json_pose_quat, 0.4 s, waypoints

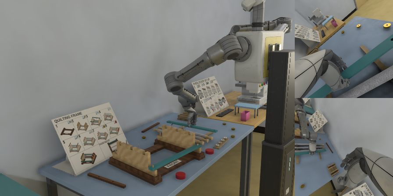R 534 -428 533, -1 0 -100, 77 64 0, 31, tips 15 27 134, 25 74 136, 6 74 136, -11 74 131. L 531 -31 62, 0 17 -98, -6 98 17, 26, tips 15 -27 134, 25 -69 135, 6 -69 135, -11 -68 132. Base. Camera -686 1620 739, 69 -69 -22, -71 -71 -3
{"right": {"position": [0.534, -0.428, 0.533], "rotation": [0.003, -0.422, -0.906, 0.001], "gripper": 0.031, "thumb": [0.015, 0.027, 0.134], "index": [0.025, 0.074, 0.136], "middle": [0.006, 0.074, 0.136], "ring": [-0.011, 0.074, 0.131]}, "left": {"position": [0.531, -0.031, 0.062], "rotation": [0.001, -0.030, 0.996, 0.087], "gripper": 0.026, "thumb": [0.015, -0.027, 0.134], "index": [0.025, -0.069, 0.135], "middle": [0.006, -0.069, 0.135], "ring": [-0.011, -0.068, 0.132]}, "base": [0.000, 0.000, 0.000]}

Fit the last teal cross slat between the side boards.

{"right": {"position": [0.533, -0.427, 0.533], "rotation": [0.003, -0.422, -0.906, 0.002]}, "left": {"position": [0.550, 0.097, 0.157], "rotation": [-0.022, -0.262, 0.961, 0.086], "gripper": 0.011, "thumb": [0.016, -0.044, 0.129], "index": [0.024, -0.059, 0.132], "middle": [0.006, -0.065, 0.133], "ring": [-0.011, -0.064, 0.131]}}
